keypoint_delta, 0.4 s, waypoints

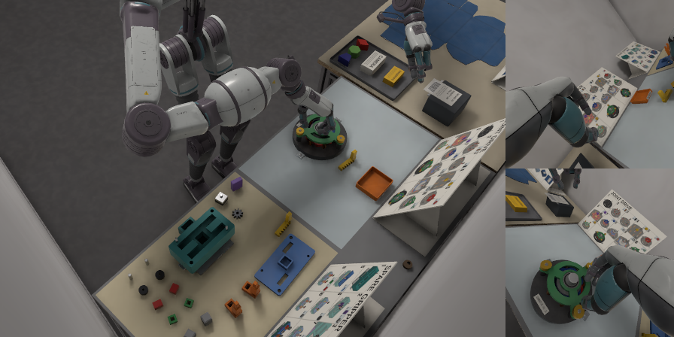R 237 1289 1034, 0 100 -2, 95 -1 -31, 33, tips 21 31 154, 34 84 155, 9 85 154. L 579 1201 1184, 17 83 -53, -11 55 83, 18, tips 22 -31 153, 23 -85 155, 9 -54 92. Base. Camera 2249, 2 83 56, 100 -3 0

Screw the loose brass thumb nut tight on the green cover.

R545496486497501474506501539t500500500i500501500m500500500 L501500500499502504500497497t500500500i500499500m500500500 B500500500
